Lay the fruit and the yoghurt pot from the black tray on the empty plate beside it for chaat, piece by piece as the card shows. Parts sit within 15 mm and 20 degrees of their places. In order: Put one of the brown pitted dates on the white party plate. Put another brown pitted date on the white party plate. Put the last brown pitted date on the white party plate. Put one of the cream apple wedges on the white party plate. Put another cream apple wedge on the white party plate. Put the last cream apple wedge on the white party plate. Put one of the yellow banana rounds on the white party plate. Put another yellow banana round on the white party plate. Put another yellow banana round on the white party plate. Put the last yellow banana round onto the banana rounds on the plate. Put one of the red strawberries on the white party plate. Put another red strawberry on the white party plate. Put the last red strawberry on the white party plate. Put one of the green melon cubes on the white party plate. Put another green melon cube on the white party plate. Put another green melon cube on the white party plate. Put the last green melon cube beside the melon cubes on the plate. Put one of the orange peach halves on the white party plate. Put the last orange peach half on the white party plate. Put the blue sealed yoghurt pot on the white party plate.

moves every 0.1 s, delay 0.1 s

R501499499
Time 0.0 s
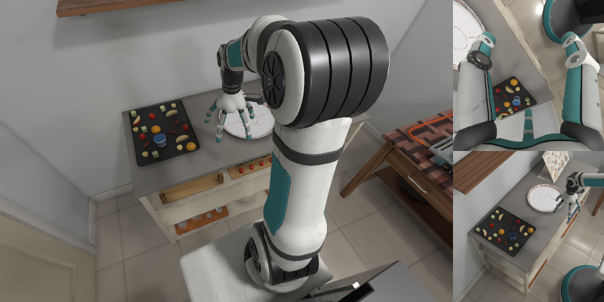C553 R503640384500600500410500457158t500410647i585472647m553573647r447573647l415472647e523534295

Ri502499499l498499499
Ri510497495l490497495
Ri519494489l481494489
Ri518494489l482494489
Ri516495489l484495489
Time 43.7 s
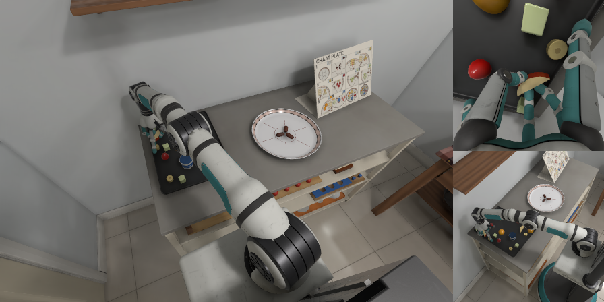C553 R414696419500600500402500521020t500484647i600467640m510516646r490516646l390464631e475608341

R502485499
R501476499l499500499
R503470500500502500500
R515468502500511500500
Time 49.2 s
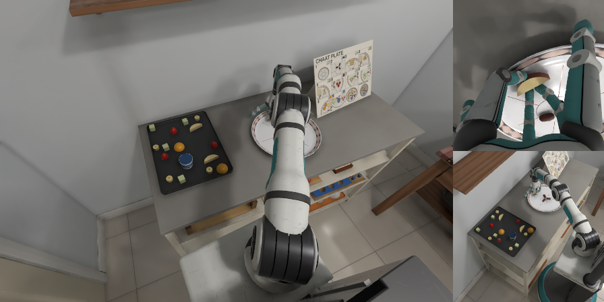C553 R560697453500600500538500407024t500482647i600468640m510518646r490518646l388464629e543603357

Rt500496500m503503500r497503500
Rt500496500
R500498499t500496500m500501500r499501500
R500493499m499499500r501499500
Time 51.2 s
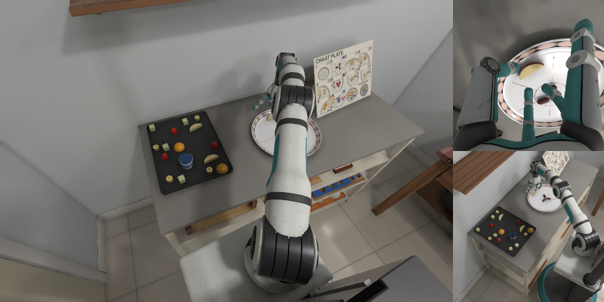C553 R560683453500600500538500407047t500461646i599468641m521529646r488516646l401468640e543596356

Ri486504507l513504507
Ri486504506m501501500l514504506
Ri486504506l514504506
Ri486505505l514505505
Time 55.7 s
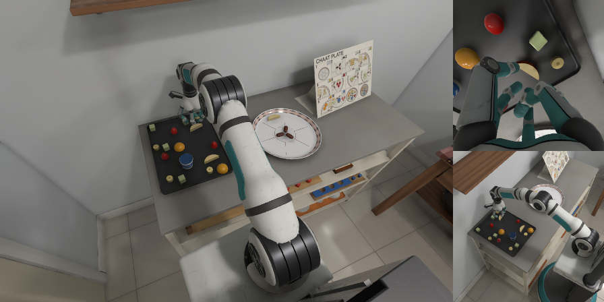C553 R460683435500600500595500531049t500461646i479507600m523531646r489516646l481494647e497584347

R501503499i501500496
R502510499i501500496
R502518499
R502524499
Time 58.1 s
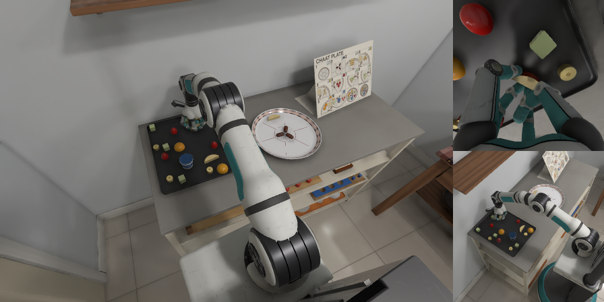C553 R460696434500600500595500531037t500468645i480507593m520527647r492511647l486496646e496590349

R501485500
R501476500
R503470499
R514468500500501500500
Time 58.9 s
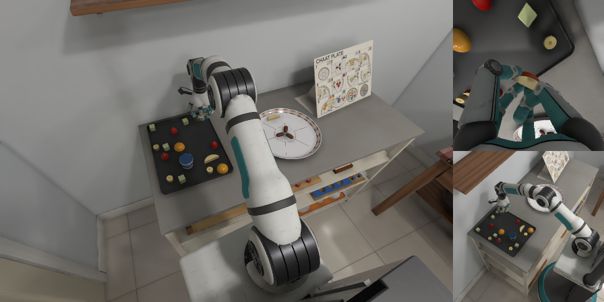C553 R474679436500600500596500529037t500469645i480507593m520527647r492512647l486496646e503579346

R553498505499503500500
R552500504500504500500
R552499504501504499500
R552499504500503499500
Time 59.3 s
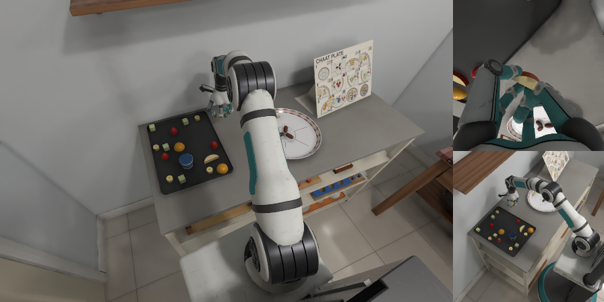C553 R497679438499600500597501523037t500469645i480507593m520527647r492512647l486496646e513575346

R552499505500503500500
R552499505500504500500
R552499504500504499500
R552499504500503499500
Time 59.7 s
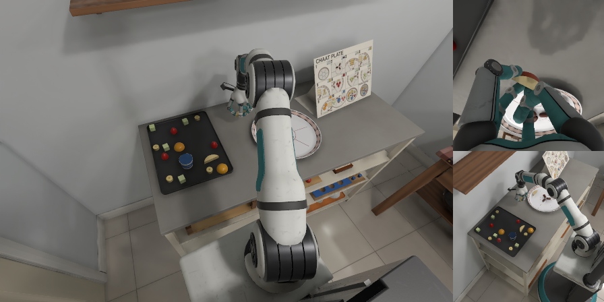C553 R517679441499600500598501518037t500469645i480507593m520527647r492512647l486496646e523574347

R552499505500504500500
R551499505500504500500
R551500504500503500500
R551504504500503499500
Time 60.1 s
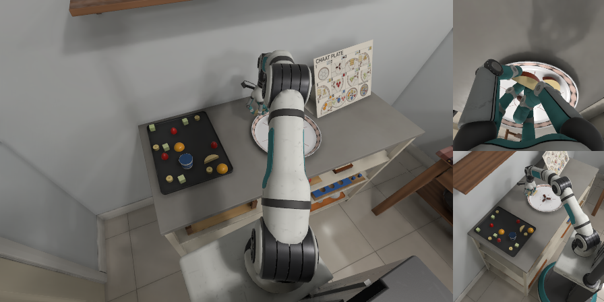C553 R543679443500600500599501512037t500469645i480507593m520527647r492512647l486496646e534577349

R548509504500503499500
R537518503501502500500
R525526502501502500500
R512528500
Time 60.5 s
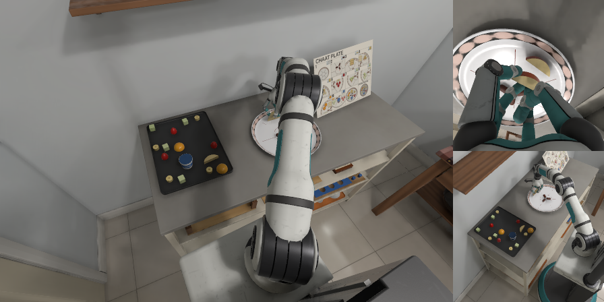C553 R561685445499600500600501508037t500469645i480507593m520527647r492512647l486496646e543584351

R502525499
R499517499
R499510499
R500504499
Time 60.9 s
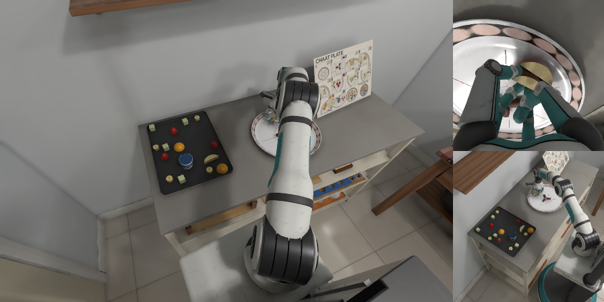C553 R563695445500600500600500508037t500469645i480507593m520527647r492512647l486496646e545591354

hold
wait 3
Rt500496500m504506500r496505500l494498500
Rt500495500
Rt500494500m505506499l494498500
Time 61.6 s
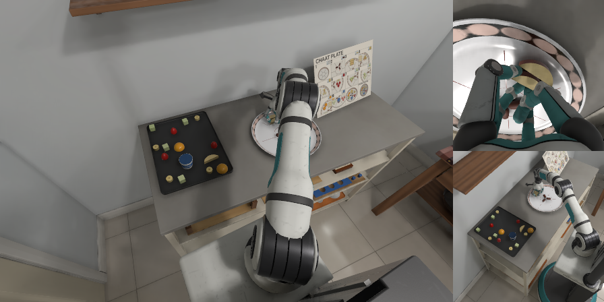C553 R563696446500600500600500508038t500468645i480507593m520528647r491512647l485496646e545592354

Rm502503500r498503501l495498500
Rt500498501m500499500r500501500l498499501
Rl500500501
Rm499498500
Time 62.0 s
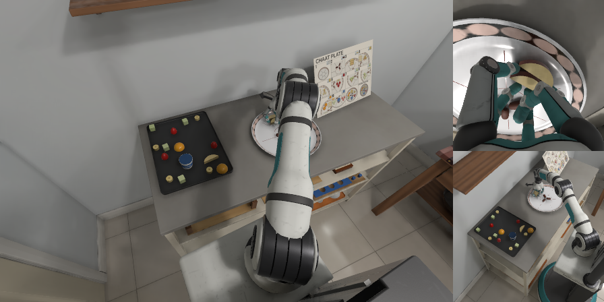C553 R563696446500600500600500508050t500462646i480507593m524533647r488516647l479494646e545592354

Rl502500500
hold
Rl501500500
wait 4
R498498498
hold
hold
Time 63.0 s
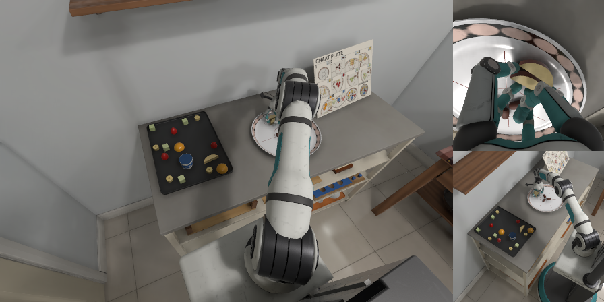C553 R563696445500600500600500508049t500462646i480507593m523531647r488516647l481494646e545592354

hold
R500493499
R500485499
R500476498
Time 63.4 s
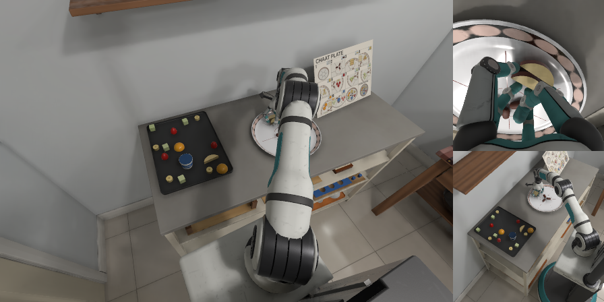C553 R563695445500600500600500508049t500462646i480507593m523531647r488516647l481494646e545591354

R498470497
R490469492
R479473484500499500500
R468481476
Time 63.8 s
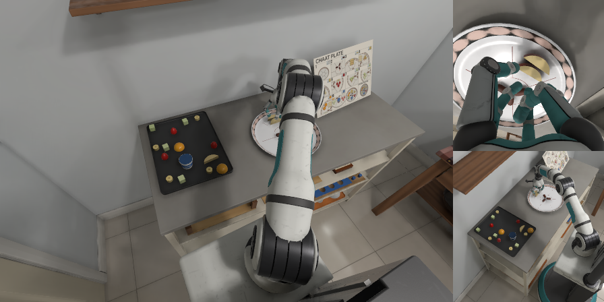C553 R561684444500600500600500508049t500462646i480507593m523531647r488516647l481494646e543583351

R461491471500499500500
R458497469499498500500
R458498469499498500500
R459498469
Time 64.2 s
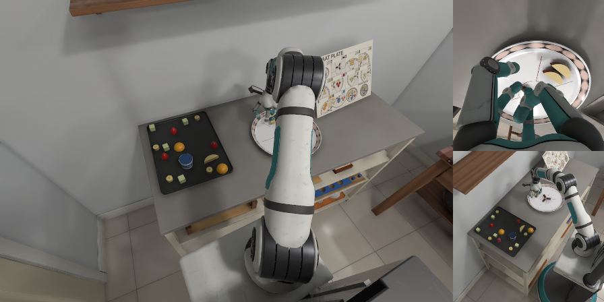C553 R545679433500600500599500510049t500462646i480507593m523531647r488516647l481494646e536568343

R459499468500498500500
R459499468
R459499469500498501500
R459499469
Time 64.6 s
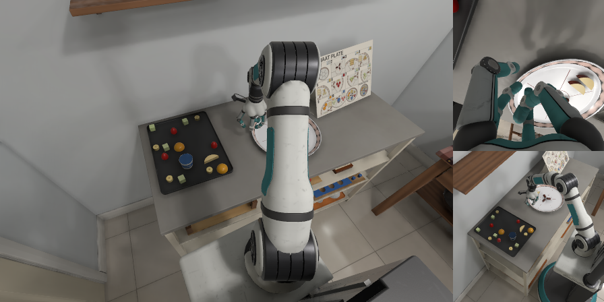C553 R527679419501600500599499513049t500462646i480507593m523531647r488516647l481494646e528557335

R458499469499498500500
R458499469499498500500
R459499469500498501500
R460499469
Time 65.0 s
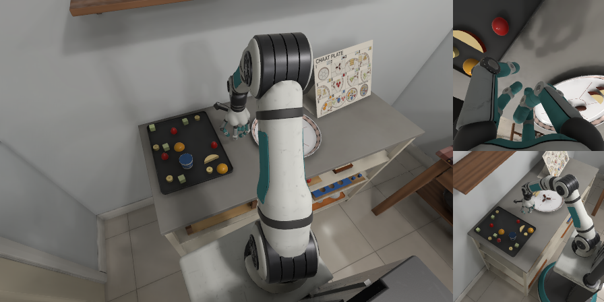C553 R508679405501600500599499516049t500462646i480507593m523531647r488516647l481494646e520551327

R460499470499499501500
R463500472499498500500
R468501475
R475504480500499501500
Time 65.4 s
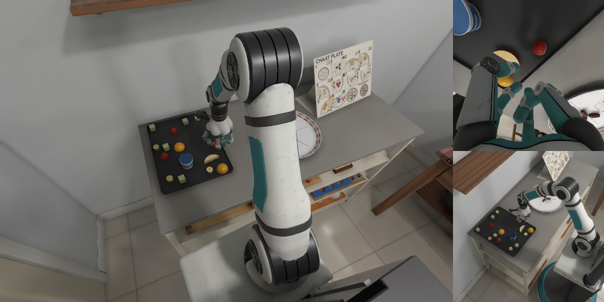C553 R490679392501600500598499518049t500462646i480507593m523531647r488516647l481494646e513547321

R482508485
R490509491
R496508496
R500504499
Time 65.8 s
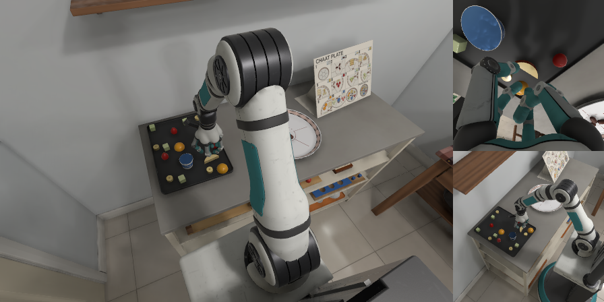C553 R482682386500600500598500519049t500462646i480507593m523531647r488516647l481494646e509547319

hold
hold
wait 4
R502500500
hold
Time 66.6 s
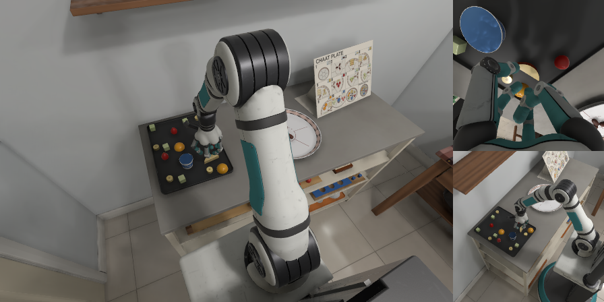C553 R481683385500600500598500519049t500462646i480507593m523531647r488516647l481494646e509548320

hold
hold
R503506499
R504514499500499500500
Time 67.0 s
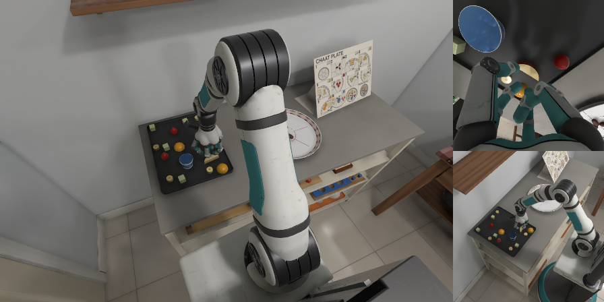C553 R481684386500600500598500519049t500462646i480507593m523531647r488516647l481494646e509548320

R503522499
R502525499
R502520499
R501511499
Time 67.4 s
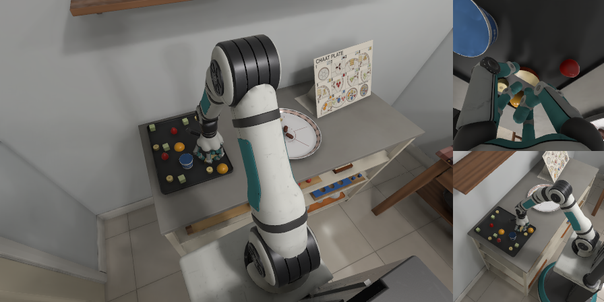C553 R482694385500600500598500520049t500462646i480507593m523531647r488516647l481494646e507552325

R501504499
R501501499
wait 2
Rt500506501m496495500r503495500l506502500
hold
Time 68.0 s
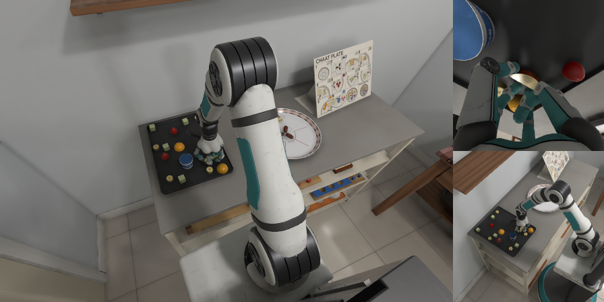C553 R482696385500600500598500520049t500462646i480507593m523531647r488516647l481494646e506553327

Rt500504500
hold
Rt500502498m497498499r501499499l504501499
Rt500504498m496497499r502498499l505501499
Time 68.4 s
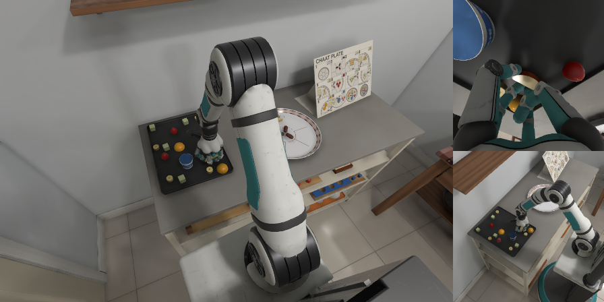C553 R482696385500600500598500520040t500466647i480507593m520528647r491512647l485495647e506553327

Rt500506498m495496498r503497498l506501499
Rt500507498m495495497r504497498l506501498
Rt500507498m495494497l506501497
Rt500507497m494493496r505496497
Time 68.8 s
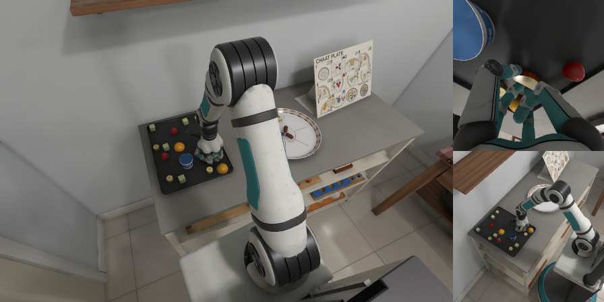C553 R482696385500600500598500520038t500468646i480507593m520527647r491512647l486496648e506553327

hold
hold
R501493500
R501485500
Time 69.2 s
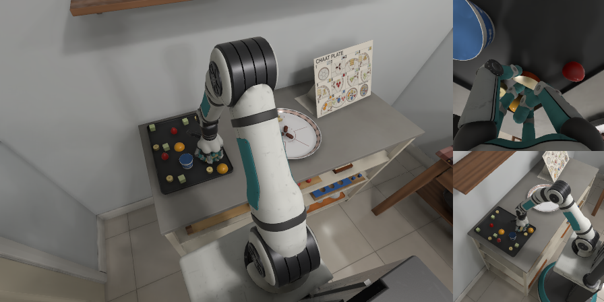C553 R482696385500600500598500520037t500468646i480507593m520527646r492512647l487496647e506553327

R501476499
R503470500
R512469507500501500500
R524473515
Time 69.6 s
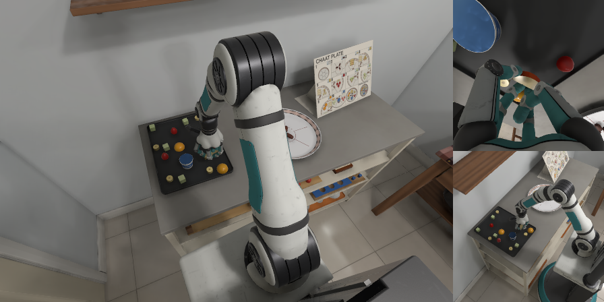C553 R483687385500600500598500520037t500468646i480507593m520527646r492512647l487496647e509549321

R536483522500501500500
R544492527500502500500
R547497529
R547499530500502499500
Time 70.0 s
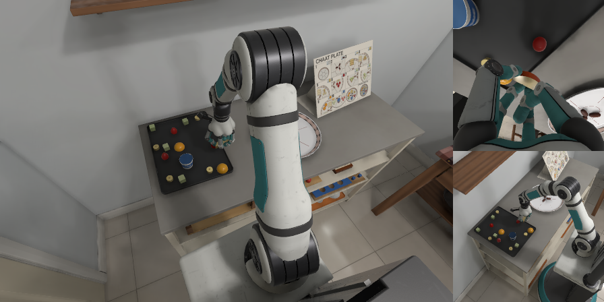C553 R497679395500600500598500517037t500468646i480507593m520527646r492512647l487496647e516547322

R547499529500502499500
R547499529500502500500
R547499529500502500500
R547500529501502499500
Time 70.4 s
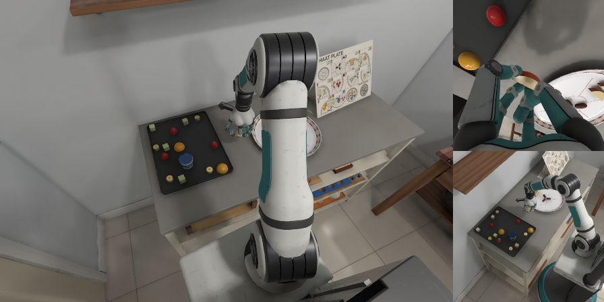C553 R515678406500600499599500515037t500468646i480507593m520527646r492512647l487496647e524552329

R547499529501502499500
R546499529500502500500
R546499529500502500500
R546500529501502499500
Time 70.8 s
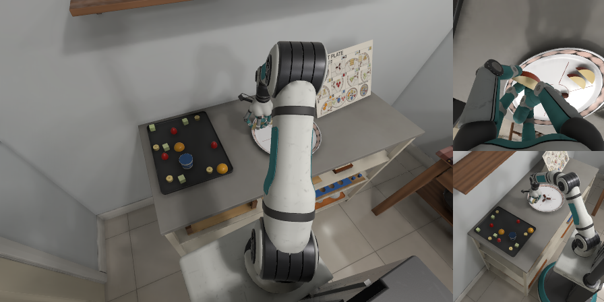C553 R536678420500600499599500512037t500468646i480507593m520527646r492512647l487496647e533560337

R546502528501502499500
R544507527
R537517523501501500500
R527526517
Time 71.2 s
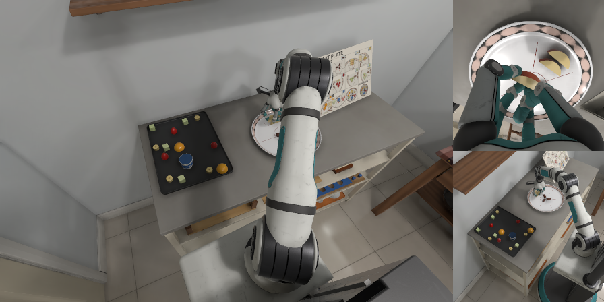C553 R559680435500600499600500509037t500468646i480507593m520527646r492512647l487496647e542572345

R514529508501501499500
R503526501
R499519498
R499512499
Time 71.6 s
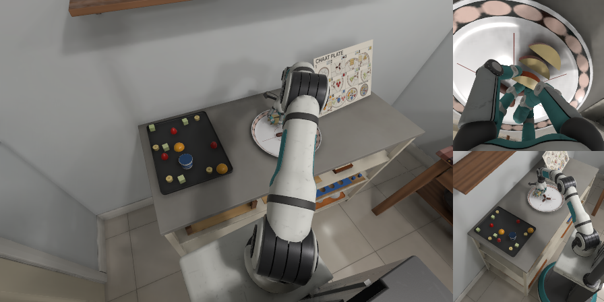C553 R566691439500600499600500508037t500468646i480507593m520527646r492512647l487496647e546584350

R499505499500500500500
R499500499
hold
hold
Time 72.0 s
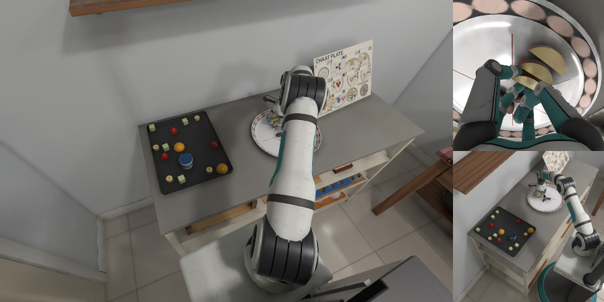C553 R566696439500600500600500508037t500468646i480507593m520527646r492512647l487496647e546586351

hold
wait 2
R498499498
hold
hold
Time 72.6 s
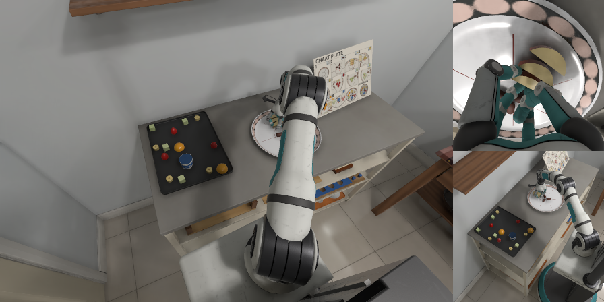C553 R566696439500600500600500508037t500469646i480507593m520527646r492512647l487496647e546585351

hold
Rt500493500m504506500r496505500l494498500
Rt500489500
Rt500487500m504506500l494498500
Rt500495500r498503500
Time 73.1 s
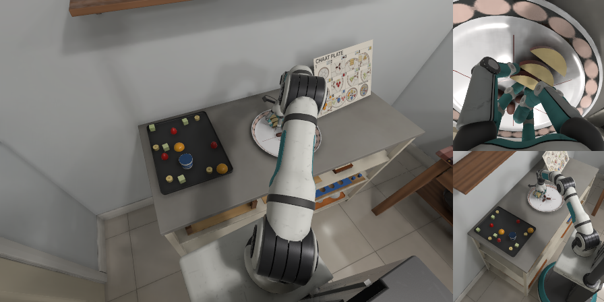C553 R566696439500600500600500508048t500461646i480507593m523531646r490515646l483495647e546585351

Rt500503500m500499500r498503501l499500500
Rt500506500m499498500r499501501l501500500
Rt500505500m498498500r501499501
Rr502498501
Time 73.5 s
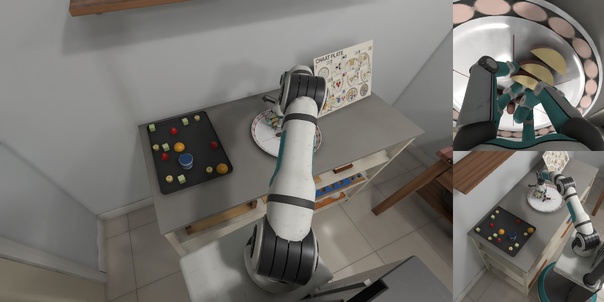C553 R566696439500600500600500508050t500461646i480507593m524531646r488517647l481495647e546585351

Rr503497500l501500500
Rr501499499
Rt500499501r499500499l500499500
Rl499499500
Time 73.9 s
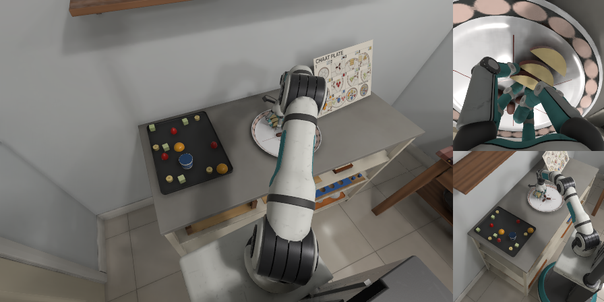C553 R566696439500600500600500508046t500463646i480507593m523531646r490515647l482495647e546585351

Rt500499501r498501500
R500497499r499501500
R500492499
R500485499
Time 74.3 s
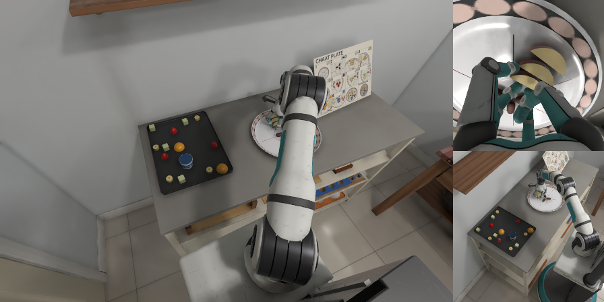C553 R566696439500600500600500508048t500462647i480507593m523531646r489516647l481494647e546585351

R499476499
R499472498
R500476499
R500484499
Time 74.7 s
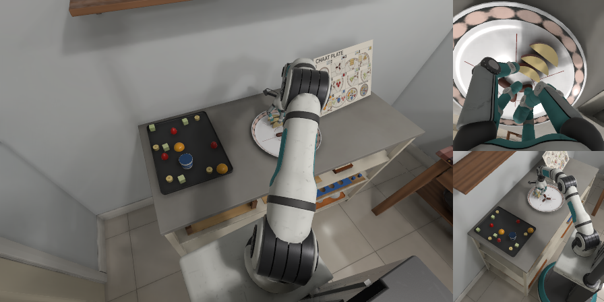C553 R566686439500600500600500508048t500462647i480507593m523531646r488516647l481494647e546580349

R500492499
hold
hold
Rt500512500m496495501r497504500l506502500
Rl512504493
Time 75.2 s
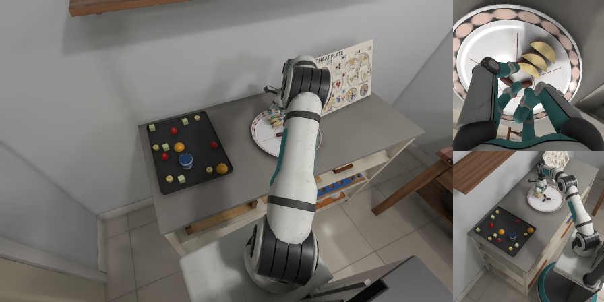C553 R566683439500600500600500508048t500462647i480507593m523531646r488516647l481494647e545579348

Rt500511499m496495501l512504493
Rm496494500l512504493
Rt500502500m495494499l511504492
Rm496495499l511504492
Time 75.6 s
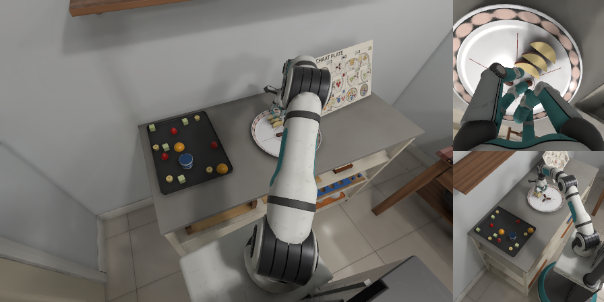C553 R566683439500600500600500508038t500474646i480507593m518525647r486520647l493498641e545579348

Rl511503491
Rl510503491
Rl510503490
Rl508503490
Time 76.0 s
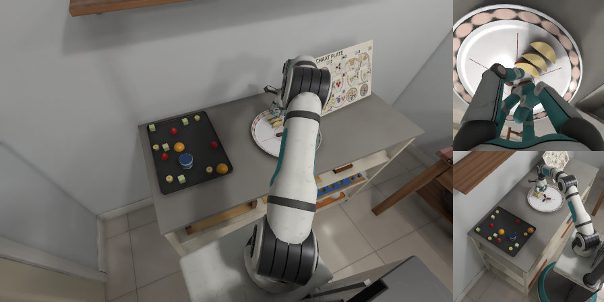C553 R566683439500600500600500508034t500475647i480507593m515520646r485520647l506502631e545579348

Rl506502492
Rl504501493
R499497499l503501494
R495492499
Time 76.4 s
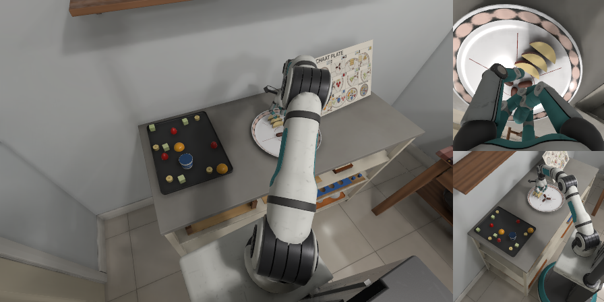C553 R566683439500600500600500508034t500475647i480507593m515520646r485520647l513504622e545579348

R488488500501498500500
R474489502501496500500
R461493503500495500500
R453497504501494500500
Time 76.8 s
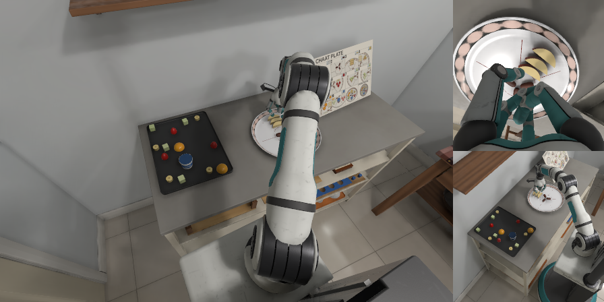C553 R560679440500600501599500511034t500475647i480507592m515520646r485520647l513504620e542576348

R450498505502493500500
R449498504502493501500
R450499504503493501500
R450499504504492501500
